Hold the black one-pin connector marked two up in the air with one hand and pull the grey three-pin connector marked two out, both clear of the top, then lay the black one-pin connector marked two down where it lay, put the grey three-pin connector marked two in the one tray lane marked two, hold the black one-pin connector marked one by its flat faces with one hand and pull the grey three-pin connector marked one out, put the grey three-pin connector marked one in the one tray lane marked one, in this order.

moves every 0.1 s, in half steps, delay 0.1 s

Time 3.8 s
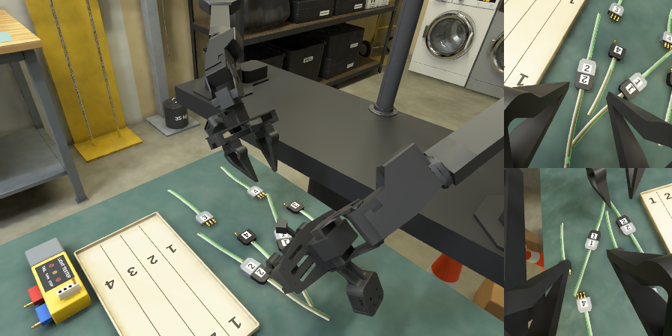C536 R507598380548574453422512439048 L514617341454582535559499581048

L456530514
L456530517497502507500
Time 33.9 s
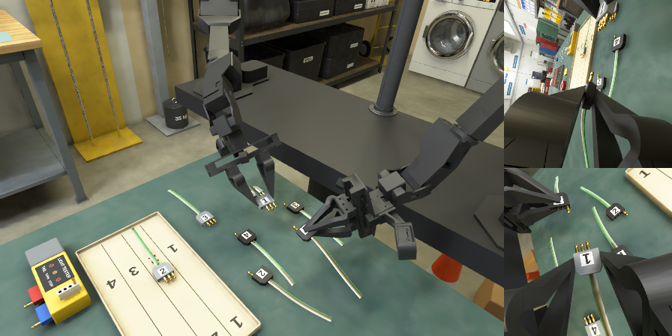C536 R504607371548572450413531460032 L527609352412540476535590525009

R384466438464482536500 L456514534515520462500
R387466438465482537500 L460530531511518467500
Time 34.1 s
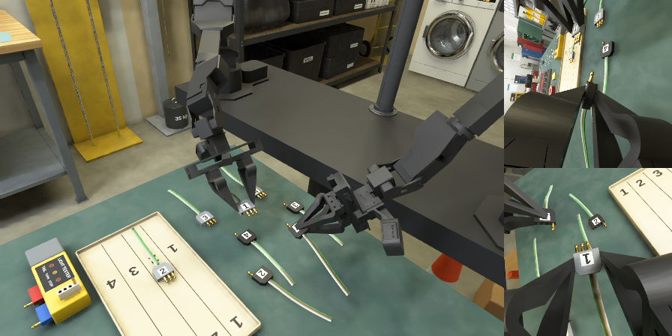C536 R494607367544572446413519454032 L524611355416552484547584527009

R390466439465482537500 L466548524509518474500
R394470441467484536500 L479556515506514484500
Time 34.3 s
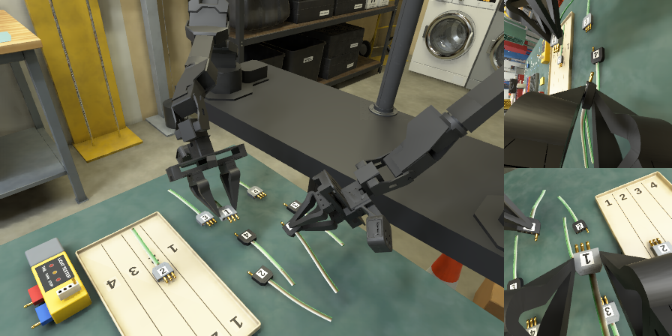C536 R486607362541571443415507448032 L521614358421561491557578528009

R401476443468486535500 L487552507504512492500
R422488450472490530500 L490538500503508500500
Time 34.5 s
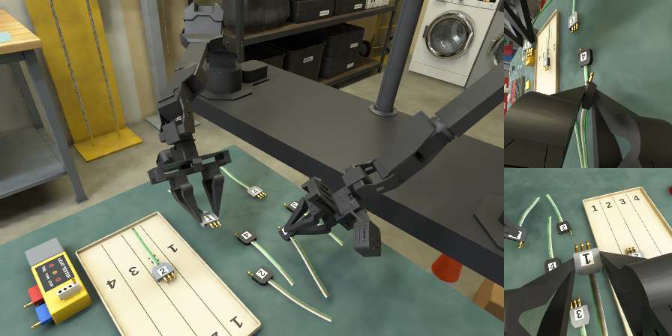C536 R478607358537571439418494444032 L520620360425567496563572528009

R444500456476494522500 L488522497503506505513
R473502465483496514500 L485506496
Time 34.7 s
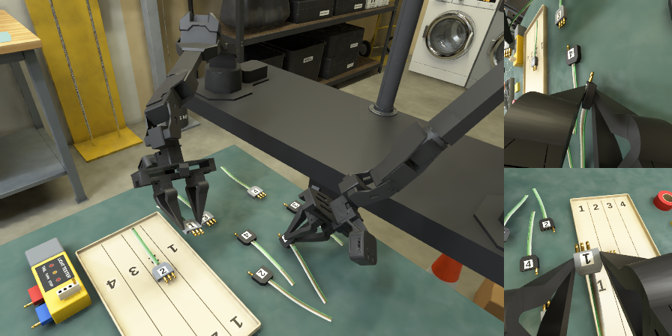C536 R471608354533570436421484441032 L521625361427569499566570528009

R495498472
hold
